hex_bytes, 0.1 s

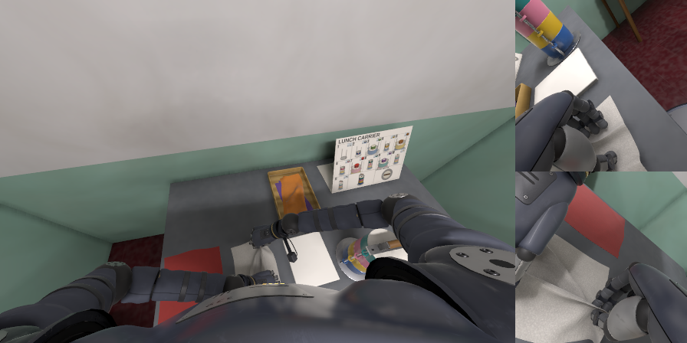R 11 785 172, -4 100 0, -99 -4 -13, 0, tips 15 42 123, 20 55 125, 5 56 124, -12 52 122, -28 54 109. L 33 816 15, 1 100 0, -99 1 -15, 32, tips 15 -23 124, 21 -71 126, 4 -71 125, -13 -71 122, -28 -73 109. Base. Head -9 54. Camera 831, 0 81 58, 100 0 0

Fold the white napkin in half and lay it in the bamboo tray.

7FF7FF81B800800800FFF8008008008008008008008008008008008008008008007FC80980083B7ED800AB2800800800800800800800800800800800800800800800800800800800800
